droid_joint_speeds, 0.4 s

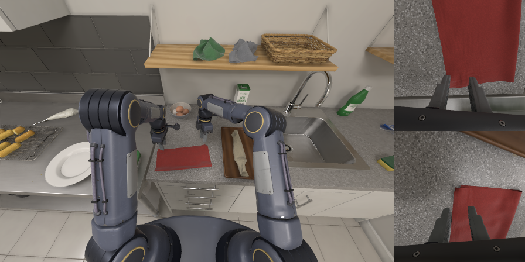R joints -16 64 9 57 -22 77 -81, 562 -6 71, -17 3 -98, -91 -38 15, 26. L joints -25 44 -34 92 2 52 84, 499 210 70, -5 2 -100, -100 7 5, 28. Torso joints 591. Base. Head 3 48. Camera 53 5 693, 67 3 -74, 5 -100 0

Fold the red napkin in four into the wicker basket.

[-0.09, 0.06, 0.09, -0.01, -0.15, -0.03, -0.46, 0.76, -0.14, -0.08, 0.10, 0.29, -0.21, -0.27, -0.32, 0.75, 0.000, 0.000, 0.000, 0.000, 0.00, 0.00]
